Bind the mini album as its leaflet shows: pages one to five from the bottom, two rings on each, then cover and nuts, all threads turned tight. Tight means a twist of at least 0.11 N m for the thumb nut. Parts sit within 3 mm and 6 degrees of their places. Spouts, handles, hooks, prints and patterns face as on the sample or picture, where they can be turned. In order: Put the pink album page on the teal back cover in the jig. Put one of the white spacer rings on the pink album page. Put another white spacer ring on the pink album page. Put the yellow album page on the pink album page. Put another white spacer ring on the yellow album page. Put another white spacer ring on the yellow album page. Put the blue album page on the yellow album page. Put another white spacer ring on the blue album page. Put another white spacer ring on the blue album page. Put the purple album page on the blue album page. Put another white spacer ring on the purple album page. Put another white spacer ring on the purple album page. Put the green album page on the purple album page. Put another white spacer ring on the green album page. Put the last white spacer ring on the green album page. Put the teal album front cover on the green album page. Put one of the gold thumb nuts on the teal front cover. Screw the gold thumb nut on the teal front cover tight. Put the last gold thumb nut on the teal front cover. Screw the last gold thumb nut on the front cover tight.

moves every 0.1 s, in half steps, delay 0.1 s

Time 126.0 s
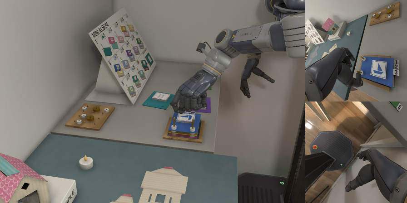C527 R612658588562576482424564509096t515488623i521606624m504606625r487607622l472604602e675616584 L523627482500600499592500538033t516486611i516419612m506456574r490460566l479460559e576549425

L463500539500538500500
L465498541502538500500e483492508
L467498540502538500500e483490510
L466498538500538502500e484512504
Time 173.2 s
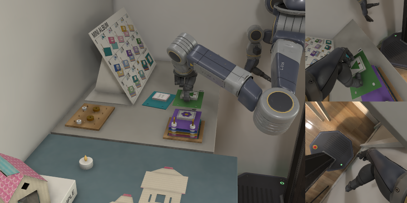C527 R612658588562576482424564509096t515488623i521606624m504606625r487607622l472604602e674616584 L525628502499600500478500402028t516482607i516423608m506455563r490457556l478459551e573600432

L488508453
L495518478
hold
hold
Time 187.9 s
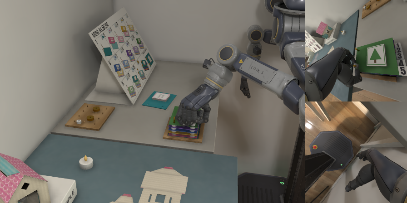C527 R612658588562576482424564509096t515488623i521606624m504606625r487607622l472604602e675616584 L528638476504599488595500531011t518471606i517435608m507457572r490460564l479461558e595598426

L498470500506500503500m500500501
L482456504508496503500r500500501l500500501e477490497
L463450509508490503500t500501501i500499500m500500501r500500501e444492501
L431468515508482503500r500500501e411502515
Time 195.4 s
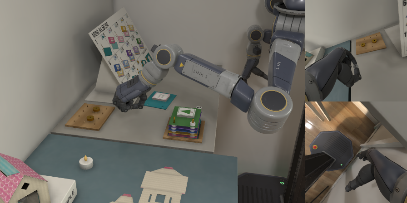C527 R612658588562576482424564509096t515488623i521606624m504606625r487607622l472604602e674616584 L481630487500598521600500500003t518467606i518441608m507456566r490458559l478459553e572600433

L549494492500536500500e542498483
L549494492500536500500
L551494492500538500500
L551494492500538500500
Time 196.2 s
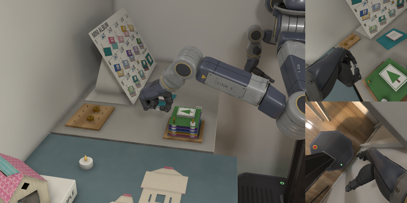C527 R612658588562576482424564509096t515488623i521606624m504606625r487607622l472604602e674616584 L503628483511598517585500447003t518467606i518441608m507456566r490458559l478459553e587601429

L546496494500532500500t500498499i501505497e520494496
L540498495500528498500t500499500i500504498
L526508497500520498500l501500500
L512518499500510500500m500500501
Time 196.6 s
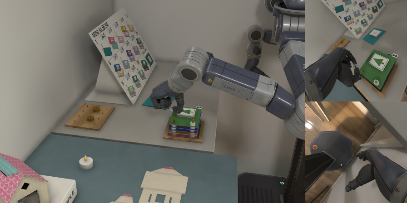C527 R612658588562576482424564509096t515488623i521606624m504606625r487607622l472604602e675615584 L512627481515598514570500429004t518467606i518441608m507456566r490458559l478459553e590600428

L506514501t500499499
hold
hold
hold
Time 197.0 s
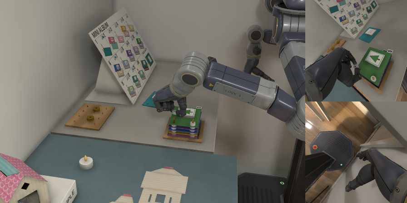C527 R612658588562576482424564509096t515488623i521606624m504606625r487607622l472604602e675615584 L513630481515598514568500427004t518467606i518441608m507456567r490458559l479459553e591602429

L500508502
L500514502
L500514502
L500512502
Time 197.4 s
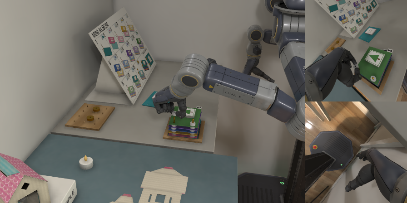C527 R612658588562576482424564509096t515488623i521606624m504606625r487607622l472604602e675615584 L513632481515598514568500427004t518467606i518441608m507456567r490458559l479459553e591603429

L502510502
L502506502
hold
L500500502
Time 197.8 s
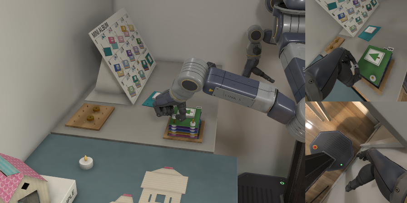C527 R612658588562576482424564509096t515488623i521606624m504606625r487607622l472604602e675615584 L513634481515598514568500427004t518467606i518441608m507456567r490458559l479459553e592604430

hold
hold
L502508502
L502518502
L502520500
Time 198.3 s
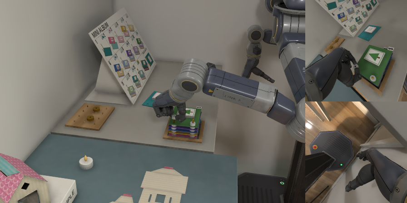C527 R612658588562576482424564509096t515488623i521606624m504606625r487607622l472604602e675615584 L513635481515598514568500427004t518467606i518441608m507456567r490458559l479459553e592605431

L502514500i501503498
L502508502i500501500
Lt500501500i500499500
Lt500503501i500498500
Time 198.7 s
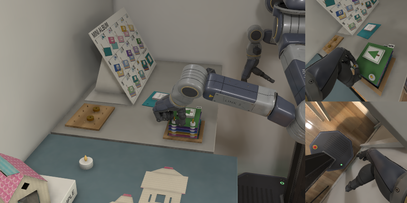C527 R612658588562576482424564509096t515488623i521606624m504606625r487607622l472604602e675615584 L513638481515598514568500427004t518467606i518441608m507456567r490458559l479459553e593606431

Lt500504500i500497500
Lt500505501i499496500
Lt500503500
Lt500501500
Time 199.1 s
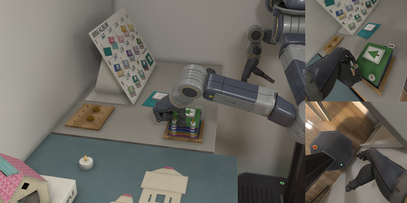C527 R612658588562576482424564509096t515488623i521606624m504606625r487607622l472604602e675615584 L513638481515598514568500427010t518472607i518437608m507456567r490458559l479459553e593606431

hold
Lt500499500
hold
hold
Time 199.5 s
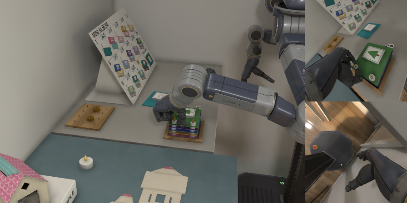C527 R612658588562576482424564509096t515488623i521606624m504606625r487607622l472604602e675615584 L513638481515598514568500427011t518472607i518436608m507456567r490458559l479459553e593606431

L500484502498500502500e497488492
L500468504496502502500e494480487
L501450512497506504500i500499500m500500503r500500502l500500502e482474486
L499442526497512504500t499503500i499496500m500500505r500501505l500501504
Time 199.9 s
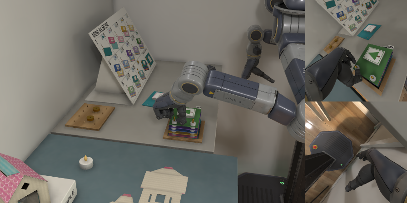C527 R612658588562576482424564509096t515488623i521606624m504606625r487607622l472604602e675616584 L513634481514598512568500426011t518472607i518436608m507456567r490458559l479459553e591602429

L496460549497522504500t498510500i498488499m500500506
L492486567497532504500t496516505i498483505r500501504l500501504
L491500574497538504500
L489500574497538506500t498508504m500500501r500500502e432488517
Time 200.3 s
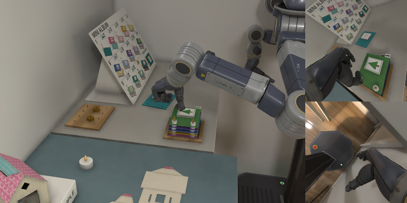C527 R612658588562576482424564509096t515488623i521606624m504606625r487607622l472604602e675616584 L512627493512599507552500415029t516483609i516422611m507456573r490459564l478461558e578599430

L491498576499536506500t499503502e432486519
L493498575499536506500r500500501e431488525
L493498575499538506500t501501500e431490531
L493498573499538506500
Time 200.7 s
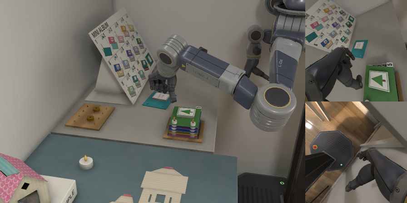C527 R612658588562576483424564509096t515488623i521606624m504606625r487607622l472604602e675616584 L509627509509600502526500403036t514488612i515418613m507456574r490459566l478461559e563596435

L493500573501536506500t501500500
L493500573501536506500
L493498573501536506500
L493498573501536506500e438482554
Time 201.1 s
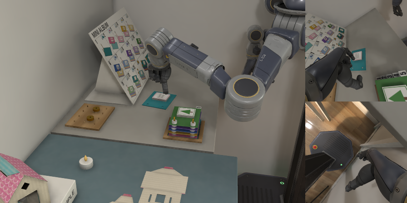C527 R612658588562576483424564509096t515488623i521606624m504606625r487607622l472604602e675616584 L507627525505600500497500400036t515488612i515418613m507456574r490460566l478461559e548595446

L493500571501536506500
L492504567501536506500
L495518555503528506500
L499534538502520504500
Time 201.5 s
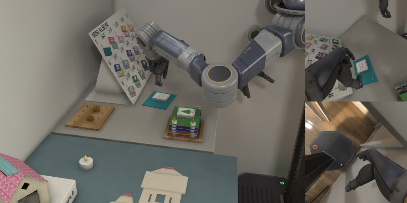C527 R612658588562576482424564508096t515488623i521606624m504606625r487607622l472604602e675616584 L505628540501600499470500405036t515488612i515418613m507456574r490460566l478461559e538593458

L500546520500512502500
L501548510e501516510
L500542504e506514501
L500530500
